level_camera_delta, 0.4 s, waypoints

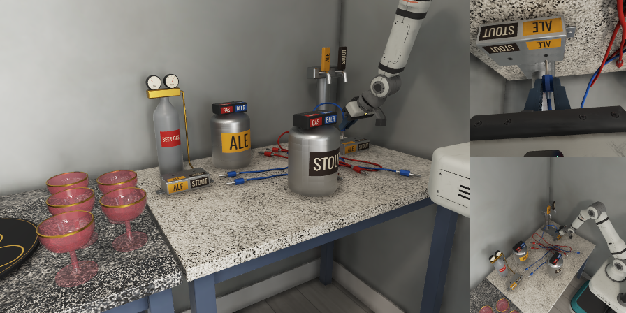R 391 275 1167, -31 71 63, -90 0 -44, 15. Camera 375, -1 31 95, 100 4 0

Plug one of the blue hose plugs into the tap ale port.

R500514500500500501485
